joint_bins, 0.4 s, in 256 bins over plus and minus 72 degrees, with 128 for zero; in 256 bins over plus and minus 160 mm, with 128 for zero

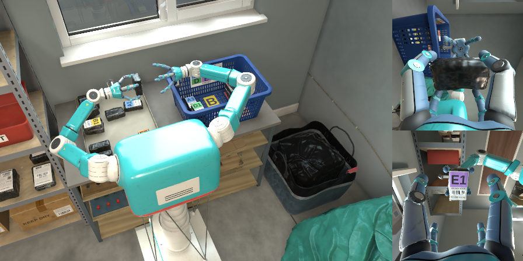R joints 81 71 -72 97 9 46 40, 497 -117 322, 1 100 -1, -72 1 70, 126, tips 0 -73 123, 73 0 123, 0 73 123, -73 0 123. L joints 62 43 -37 96 -47 42 -9, 495 10 310, 0 -100 0, 70 0 71, 98, tips 0 57 124, 56 0 124, 0 -54 124, -54 0 123. Torso joints 336. Base. Camera -848 212 1447, 62 -25 -75, -37 -93 0

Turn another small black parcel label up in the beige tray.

128 126 128 128 128 126 128 255 128 128 128 128 128 128 128 128 128 128 128 128 128 128 128 128 128 128 128 168 128 128 128 128 128 128 128 128 128 128 128 128 128 128 128 128
